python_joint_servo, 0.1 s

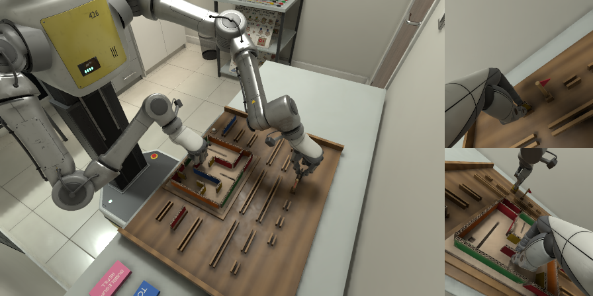R joints 31 22 -58 123 2 -103 69, 521 -40 53, 2 -1 -100, 100 0 2, 0, tips 17 42 134, 18 59 135, 7 49 67, -11 46 61. L joints 77 26 -93 61 53 -47 73, 847 83 50, 0 0 -100, -100 -1 0, 0, tips 17 -41 134, 18 -57 135, 7 -48 68, -11 -46 60. Torso joints 725. Base. Camera 865 -427 698, -35 55 -76, 86 50 -3
right.servo_j([0.538, 0.389, -1.020, 2.155, 0.033, -1.801, 1.208])
right.gripper.move(0.000)
right.move_thumb(0.017, 0.042, 0.134)
right.move_index(0.018, 0.059, 0.135)
right.move_middle(0.007, 0.049, 0.067)
right.move_ring(-0.011, 0.046, 0.061)
left.servo_j([1.346, 0.456, -1.629, 1.059, 0.931, -0.821, 1.266])
left.gripper.move(0.000)
left.move_thumb(0.017, -0.041, 0.134)
left.move_index(0.018, -0.057, 0.135)
left.move_middle(0.007, -0.048, 0.068)
left.move_ring(-0.011, -0.046, 0.060)
torso.move(0.725)
base.move(0.000, 0.000, 0.000)

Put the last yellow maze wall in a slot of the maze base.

right.servo_j([0.538, 0.389, -1.018, 2.156, 0.035, -1.803, 1.208])
right.move_thumb(0.017, 0.041, 0.134)
right.move_index(0.018, 0.060, 0.135)
left.servo_j([1.376, 0.514, -1.609, 1.163, 0.947, -0.849, 1.245])
left.move_thumb(0.018, -0.053, 0.130)
left.move_index(0.020, -0.045, 0.130)
left.move_middle(0.007, -0.048, 0.069)
